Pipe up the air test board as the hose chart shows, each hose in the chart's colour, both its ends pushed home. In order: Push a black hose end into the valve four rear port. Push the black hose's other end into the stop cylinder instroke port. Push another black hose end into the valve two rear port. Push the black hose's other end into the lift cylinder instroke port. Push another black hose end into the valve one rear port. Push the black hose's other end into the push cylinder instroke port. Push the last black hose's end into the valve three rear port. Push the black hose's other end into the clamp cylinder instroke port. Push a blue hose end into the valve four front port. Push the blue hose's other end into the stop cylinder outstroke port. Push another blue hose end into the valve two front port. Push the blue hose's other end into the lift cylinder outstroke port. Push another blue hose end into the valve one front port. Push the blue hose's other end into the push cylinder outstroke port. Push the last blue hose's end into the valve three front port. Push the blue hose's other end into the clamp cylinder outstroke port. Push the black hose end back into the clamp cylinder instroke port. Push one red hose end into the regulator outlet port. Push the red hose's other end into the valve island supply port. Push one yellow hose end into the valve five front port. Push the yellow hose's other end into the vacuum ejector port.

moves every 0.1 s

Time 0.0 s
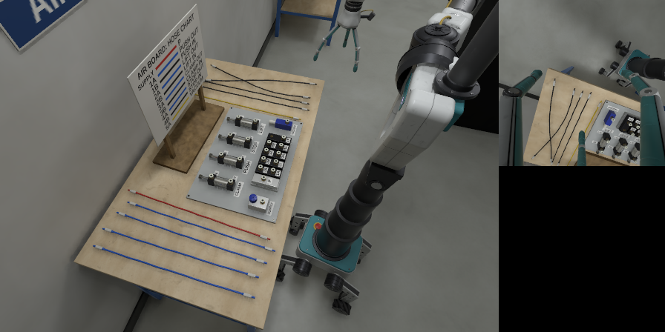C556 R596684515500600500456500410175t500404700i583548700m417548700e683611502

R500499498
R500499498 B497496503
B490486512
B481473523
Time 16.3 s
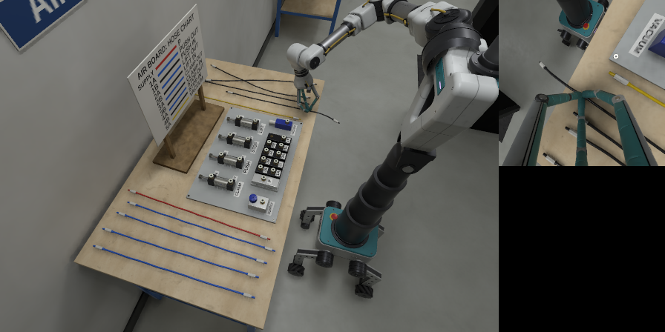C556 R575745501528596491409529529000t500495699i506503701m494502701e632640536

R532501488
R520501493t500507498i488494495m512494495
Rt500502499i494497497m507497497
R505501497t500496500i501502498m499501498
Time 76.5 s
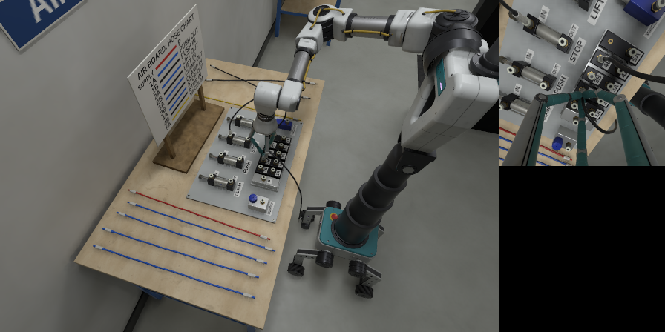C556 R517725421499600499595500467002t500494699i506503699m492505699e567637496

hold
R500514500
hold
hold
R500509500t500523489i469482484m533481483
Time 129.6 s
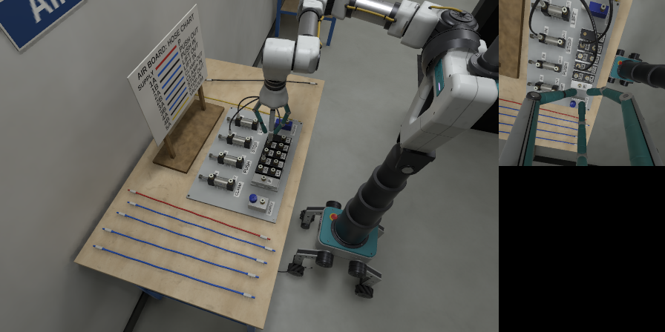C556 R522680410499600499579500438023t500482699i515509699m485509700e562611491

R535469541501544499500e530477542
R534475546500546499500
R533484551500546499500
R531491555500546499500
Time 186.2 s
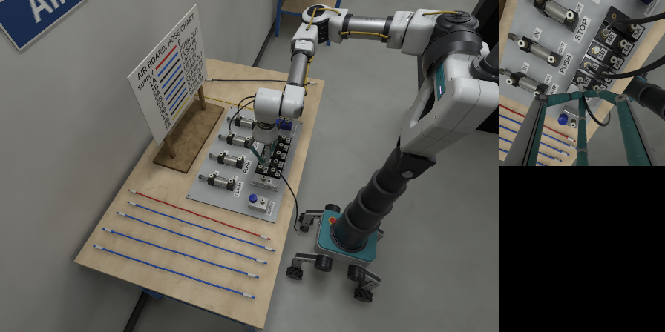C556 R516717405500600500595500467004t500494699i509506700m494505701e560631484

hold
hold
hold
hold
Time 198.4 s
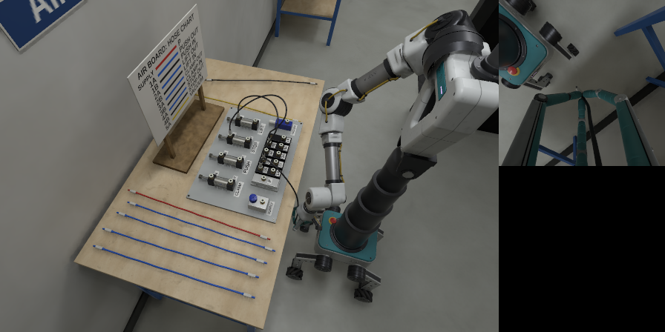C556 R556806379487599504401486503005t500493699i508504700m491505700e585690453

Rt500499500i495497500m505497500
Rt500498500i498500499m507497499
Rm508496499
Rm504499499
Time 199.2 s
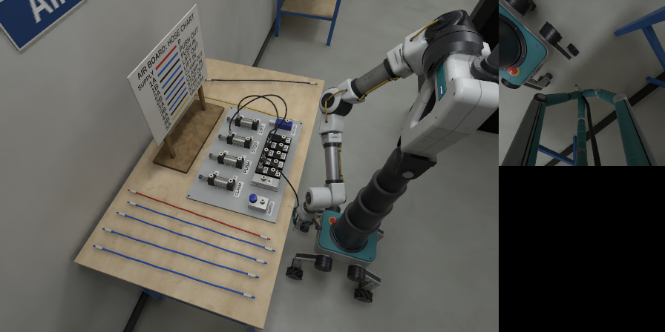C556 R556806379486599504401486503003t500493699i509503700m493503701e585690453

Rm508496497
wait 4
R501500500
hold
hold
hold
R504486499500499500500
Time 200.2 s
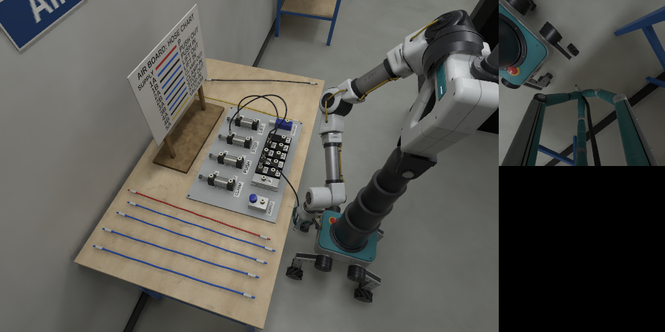C556 R556807379486599504401486503003t500493699i508503700m493503701e585690453

R509472498500498500500t500504499i490496496m509496496
R515452498501496500500e489486520
R520439498501495500500e486482522
R522428499502493500500i489496496m510495496e483478523
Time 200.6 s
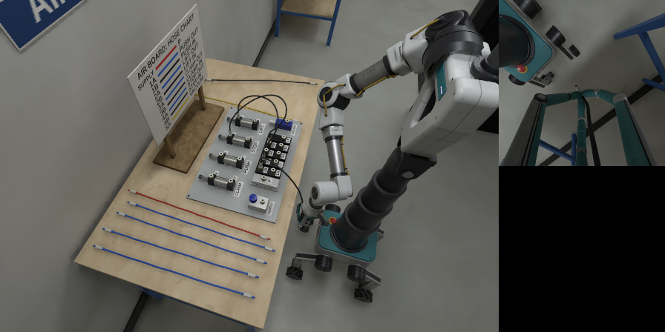C556 R560793379486599504401486499003t500493699i508503700m493503701e582686459

R523424502502493500500t500505499i488495496m511495496e484477523
R522424511501492498500t500506498i487495495m512494495e484473528
R520426520501491496500e485469535
R516429532500490493500e487462544
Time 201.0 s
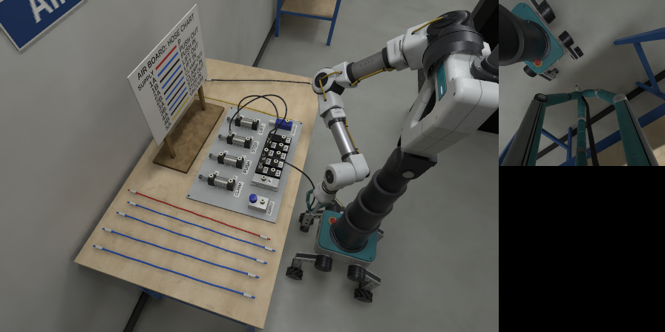C556 R568768382487599503401487490002t500494699i508503700m493503701e577678469

R513430540500489491500e489456549
R509431545501489487500
R504431544502488485500
R496430540503488484500
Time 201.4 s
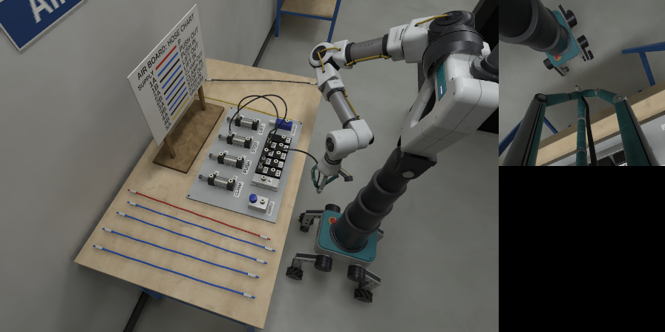C556 R572744396499600502403499477002t500494699i508503700m493503701e574662485

R488428535503487484500
R480425530502486487500e488437525
R474423526500485490500e491436523
R470423525498484495500e498438524
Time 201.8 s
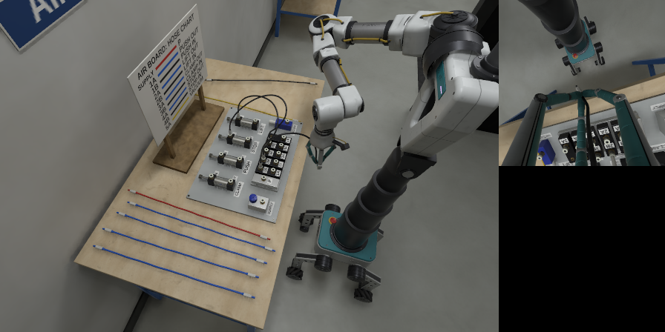C556 R567720408513599505409514462002t500494699i508503700m493503700e570642495

R466426525497483499500
R461431525496481504500
R455437526495478508500
R449443527496476509500
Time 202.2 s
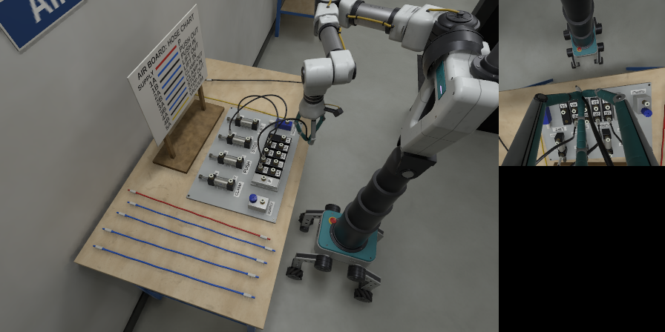C556 R556698416510599503417510445002t500494699i508503700m493503700e573624503

R445449526497473508500
R445458523498469506500
R445466519499465503500
R448476515500460502500
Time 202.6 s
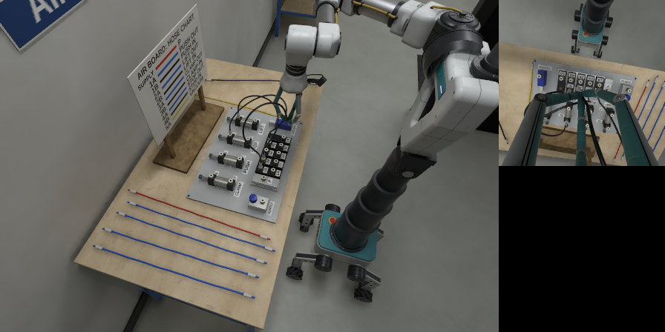C556 R535681426501600500444501417002t500494699i508503700m493503700e576616507

R449484511500456501500
R451491508500452501500e488496487
R451494507500451501500e488496487
R451496505500450501500
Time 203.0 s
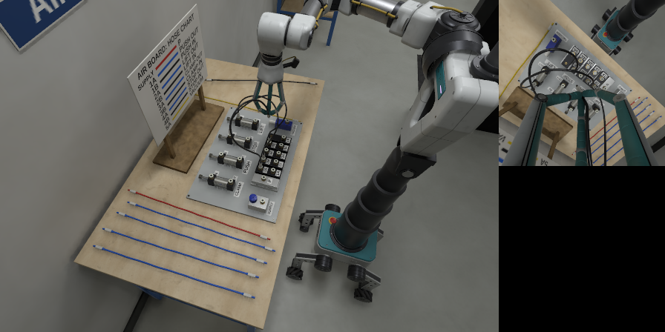C556 R517677430501600500494500400002t500494699i508503700m493502700e572614502

R449497502500450501500
R444501497501450501500
R439505492501451501500
R437512487501453501500
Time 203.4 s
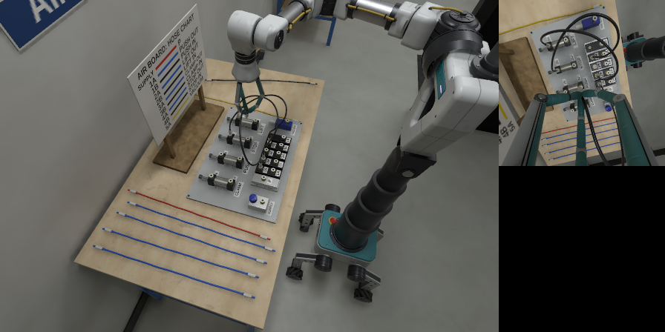C556 R498677430501600500550499414001t500494699i508503700m493502700e564614493

R438518484500457501500
R450530485500466501500
R464542489500476502500e484517468
R481554494500486502500
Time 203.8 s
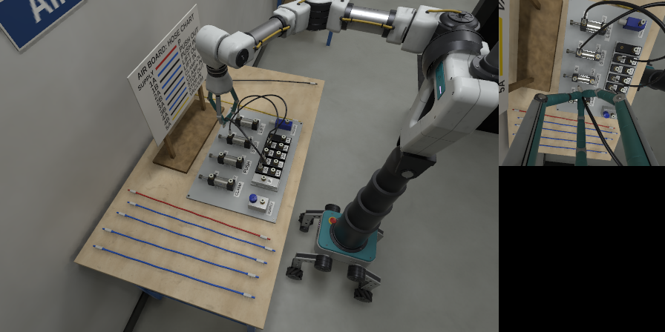C556 R480686426502600500582499442001t500494699i508503700m493502700e555618477

R492559498500493502500
R499559499
R501555498
R501546498
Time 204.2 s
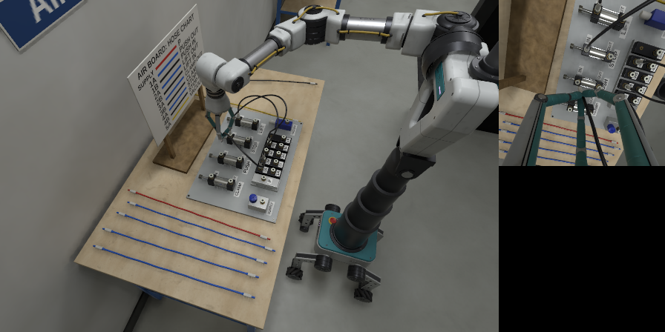C556 R477706425501600500585499448001t500494699i508503700m493502700e555628475

R501535498
R501523499
R501513499
hold
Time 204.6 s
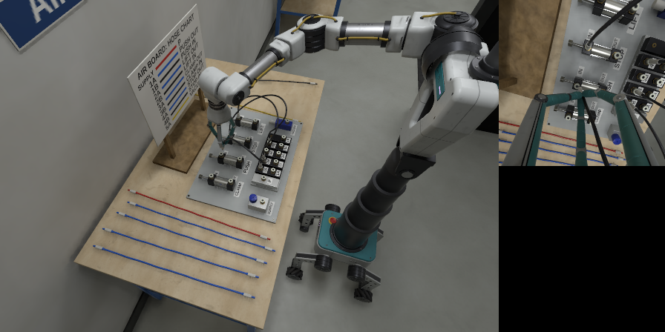C556 R477716425500600500585500448001t500494699i508503700m493502700e555633474

hold
hold
hold
hold
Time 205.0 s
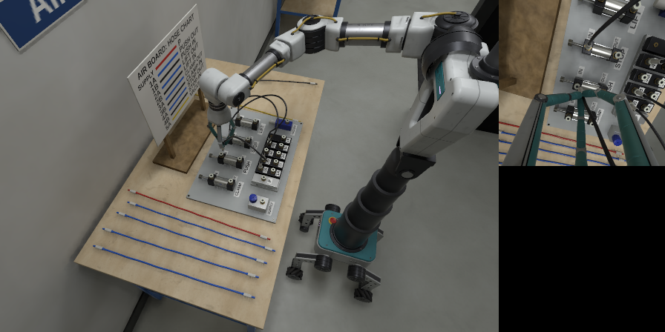C556 R477717425500600500585500448001t500494699i508503700m493502700e555633473

hold
hold
hold
R502498498
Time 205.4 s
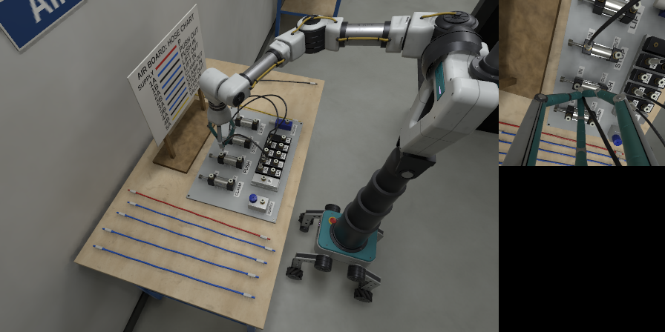C556 R477717425500600500585500448001t500494699i508503700m493502700e555633473

hold
hold
hold
hold
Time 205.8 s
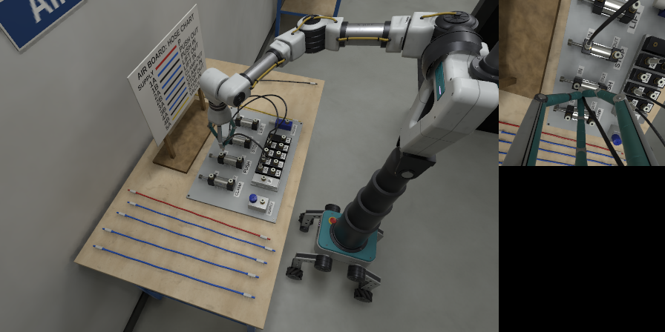C556 R478717425500600500585500448001t500494699i508503700m493502700e556633474

hold
hold
hold
hold
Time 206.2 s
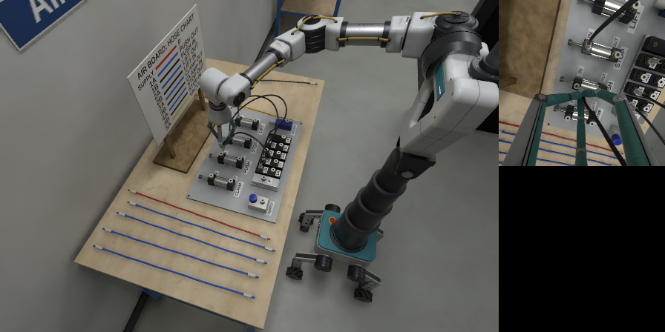C556 R477717425500600500585500448001t500494699i508503700m493502700e556633474

hold
hold
hold
hold
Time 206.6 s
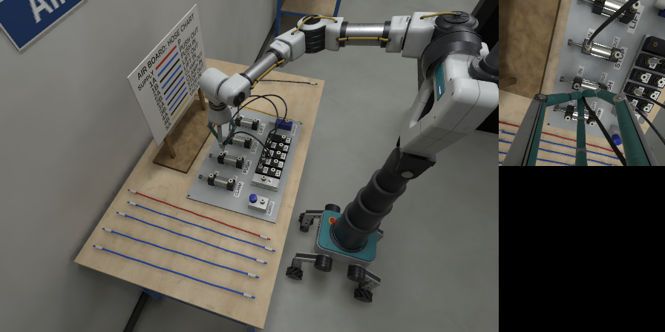C556 R477717425500600500585500448001t500494699i508502700m493502700e556633474

hold
hold
hold
hold
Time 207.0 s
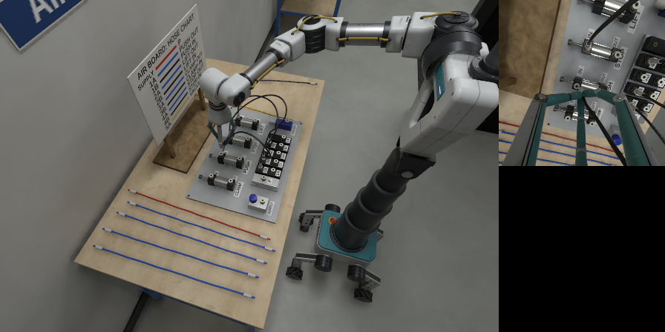C556 R477717425500600500585500448001t500494699i508503700m493502700e556633474

hold
hold
hold
hold
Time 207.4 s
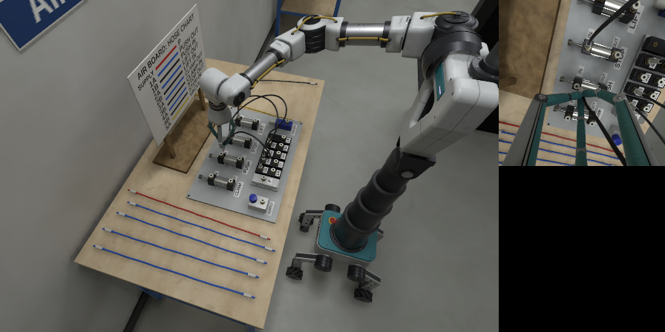C556 R477717425500600500585500448001t500494699i508503700m493502700e556633474

hold
hold
hold
hold
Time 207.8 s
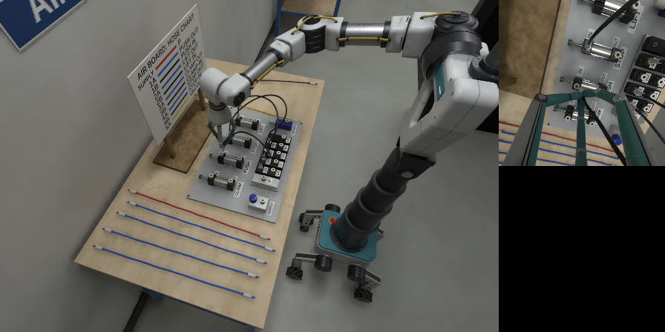C556 R477717425500600500585500448001t500494699i508502700m493502700e556633474

hold
hold
hold
hold
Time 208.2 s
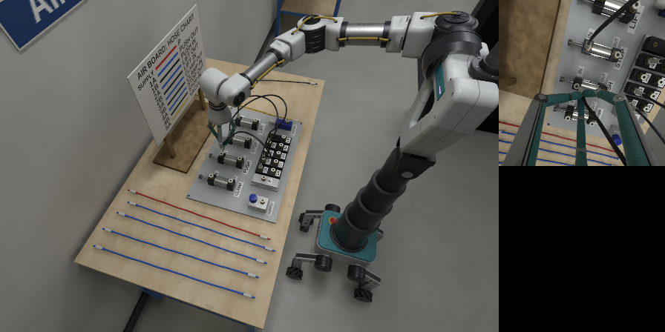C556 R477717425500600500585500448001t500494699i508502700m493502700e556633474

hold
hold
hold
hold
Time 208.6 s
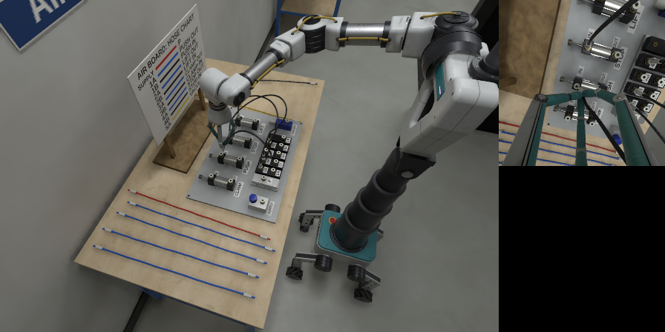C556 R477717425500600500585500448001t500494699i508502700m493502700e556633474

hold
hold
hold
hold
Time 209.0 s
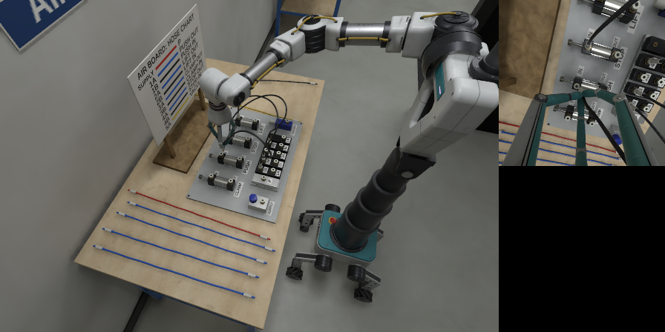C556 R477717425500600500585500448001t500494699i508502700m493502700e556633474

R495502500
R491505501
R491508499
R495508497
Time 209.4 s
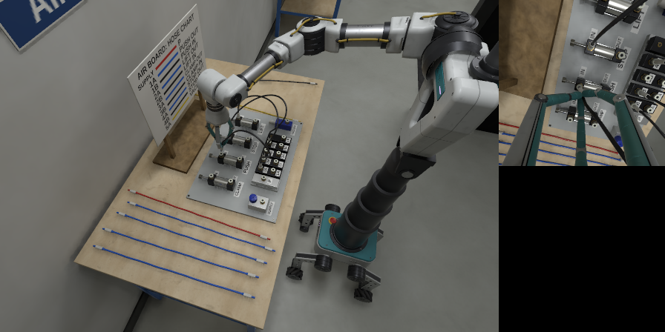C556 R475718425500600500585500448001t500494699i508502700m493502700e555634471

R499506497
R501505497
R501504497
R501505497e499500496
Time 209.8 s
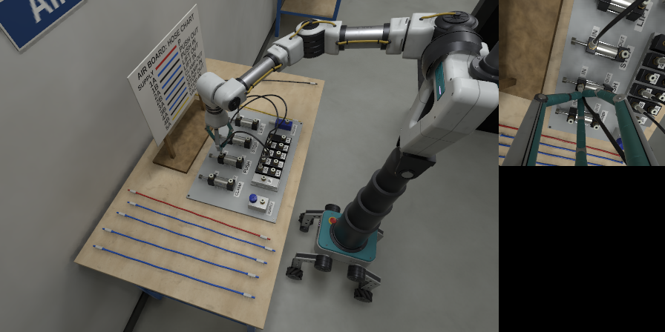C556 R475721425500600500585500448001t500494699i508502700m493502700e554635470

R501504497
R501503498
R500503501
R499503503
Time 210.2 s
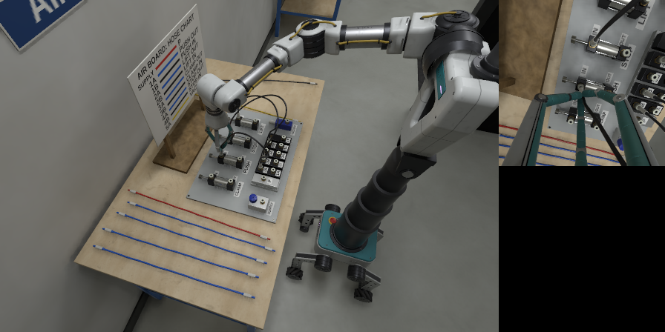C556 R474722425500600500585500448001t500494698i508502700m493502700e554635469

R499503504
R499504504
R499506503
R500509502
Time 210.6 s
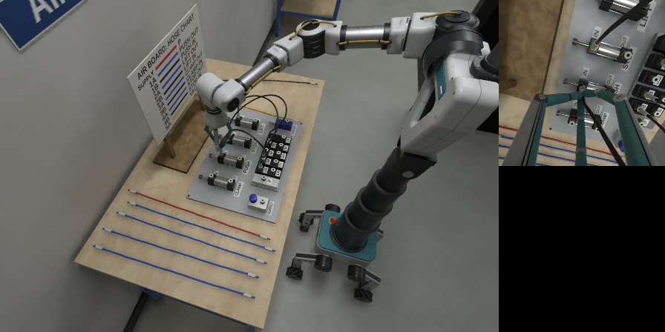C556 R474722426500600500585500448001t500495698i508502700m493501700e554635469

hold
hold
hold
hold
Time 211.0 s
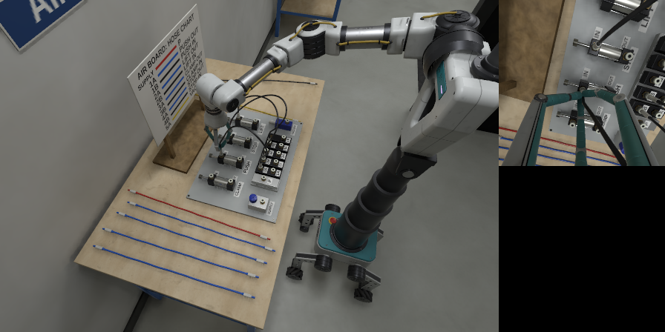C556 R473723426500600500585500448001t500495698i508502700m493501700e554636469

hold
R502508498
R502511498
R502514498
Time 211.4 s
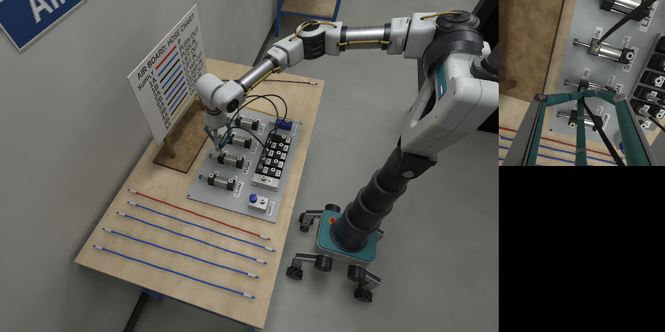C556 R473723426499600500585500448001t500495698i508502700m493501700e554636468

R502516499t500506498i486494495m513495495
R502519500t500507498i484493495m514494495
R502517500t500508498i483492494m516494495
Rt500508498i481491493m517493494
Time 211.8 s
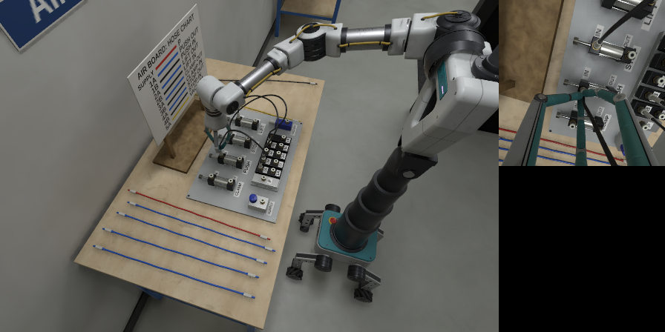C556 R473724426499600499585501448000t500496698i509502700m494501699e554637467

R502517500501500499500t500509497i479491492m518492494
Rt500510496i478490491m519491493
Rt500511495i477490490m520491492
Rt500512496i475489490m522490492
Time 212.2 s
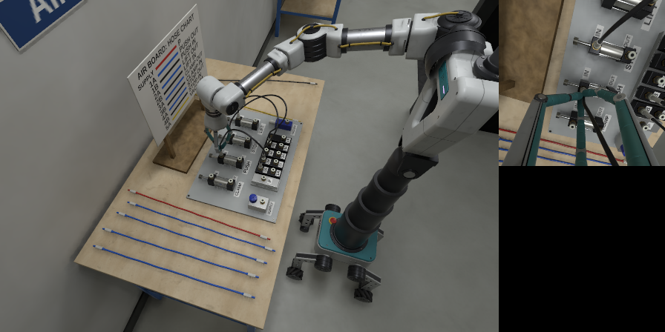C556 R473725426499600500585501448000t500496697i509502700m494501698e554637467

Rt500513495i474488489m523489491
R503513500t500511496i477490490m520491492
R503507500t500501499i488496495m509498497
R503504500t500491502i502504499m496505501
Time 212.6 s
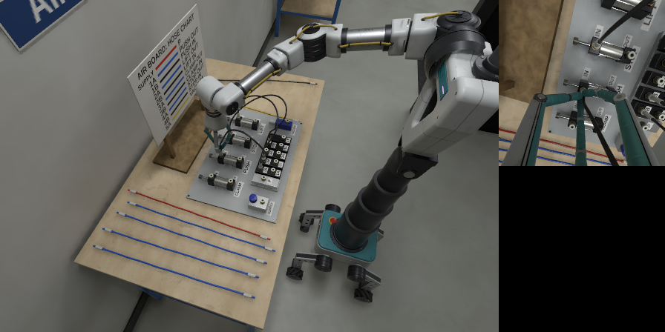C556 R473725426500600500585500448001t500495697i509502699m494500697e554637467

R502501500t500487502i506507500m491508502
R502498499t500488502i507508501m490510503
R503496499t500495501m490510504
R502488499m497503501
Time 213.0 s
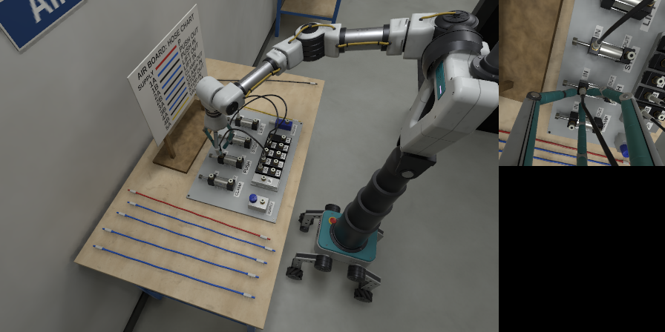C556 R473725426500600500585500448024t500482700i515509699m483510700e554637468

R502478499t500501500m501499500
R501465499i500499500
R501451498e497474507
R501439498e496466507
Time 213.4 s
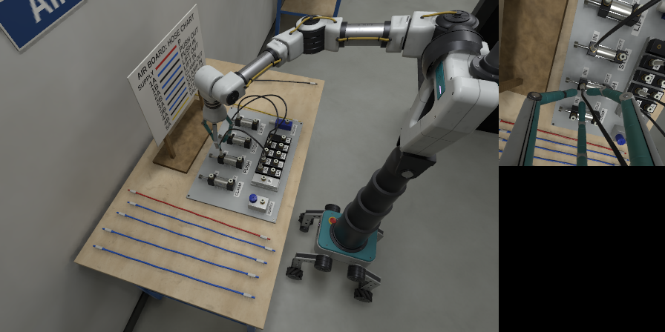C556 R473712426500600500585500448023t500483700i516508699m485509700e554632471

R501429499
R502425500t500494500i504503500m495502499
R502424500500501499500i505504500m495503499
R505430506500504499500t500504499i496498499m505497499
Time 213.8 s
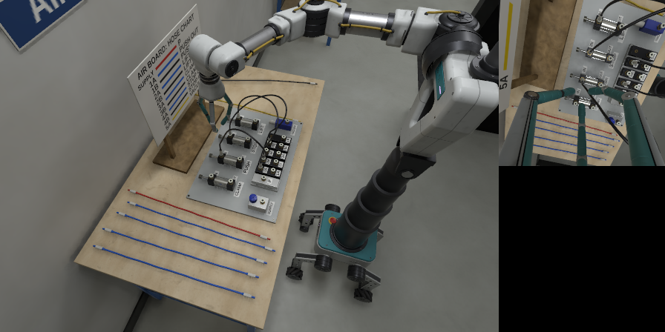C556 R474688427500600500585500447032t500477699i519511699m481511699e553619473

R509439515500509500500t500515496i484491495m517490495
R516455530500517500500t500503500i497498500m502499500
R523472546500526500500t500502500i497498500m503498500e521486542
R529487559500533499500t500496502i506503503m494504503
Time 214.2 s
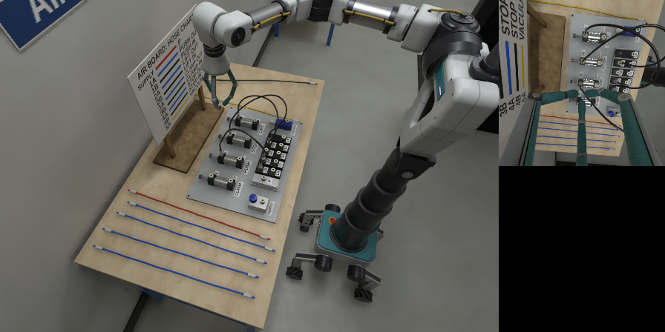C556 R479673438499600500571501430013t500486698i511506698m490506698e557612482

R532496567500537499500t500498501
R535500570500539499500
R535502571500540499500e542505552
R535503571500541500500e545502549
